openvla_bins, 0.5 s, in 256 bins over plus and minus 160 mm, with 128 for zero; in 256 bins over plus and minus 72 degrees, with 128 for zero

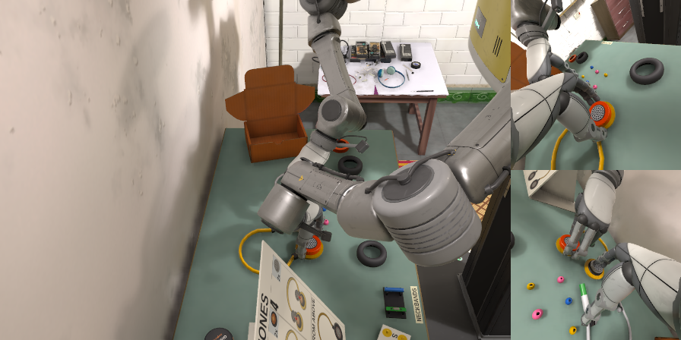R 122 78 1177, 2 76 65, -79 42 -45, 104, tips 9 -10 133, 25 112 135, 6 114 136, -11 44 71. L 122 165 1092, 6 75 66, -41 62 -67, 58, tips 12 -14 134, 25 -87 136, 7 -87 135, -11 -44 71. Camera 887, -6 -74 -67

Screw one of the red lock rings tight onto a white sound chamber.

128 128 128 128 128 128 255 128 128 128 128 128 128 128 127 128 128 128 128 129 128 129 123 73 79 141 128 128 128 128 128 128 128 128 128 128 128 128
